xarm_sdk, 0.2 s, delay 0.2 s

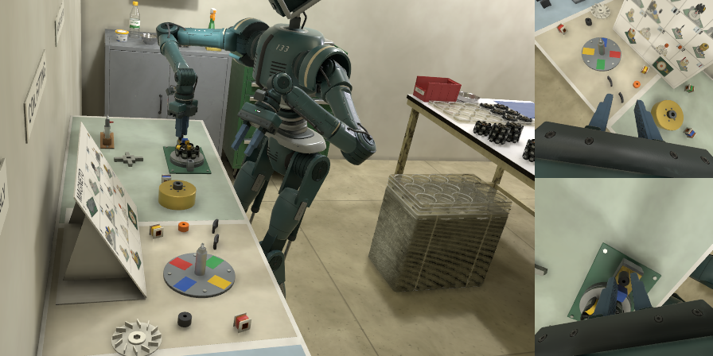R 358 -155 922, 0 0 -100, -93 -36 0, 23. L 480 370 1093, 61 15 -78, 24 -97 1, 36. Base. Camera 1313 1437 1649, -60 -68 -42, -78 61 14
right.set_servo_cartesian([357.6, -155.4, 922.2, -179.9, 0.2, -69.1])
right.set_gripper_position(175)
left.set_servo_cartesian([480.0, 370.3, 1093.1, 179.5, -38.5, 14.4])
left.set_gripper_position(280)
base.move(0.0, 0.0, 0.0)

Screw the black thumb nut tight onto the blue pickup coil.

right.set_servo_cartesian([357.1, -155.6, 926.5, -179.8, 0.2, -14.9])
left.set_servo_cartesian([479.9, 370.6, 1093.1, 179.5, -38.6, 14.4])
base.move(0.0, -0.1, 0.0)
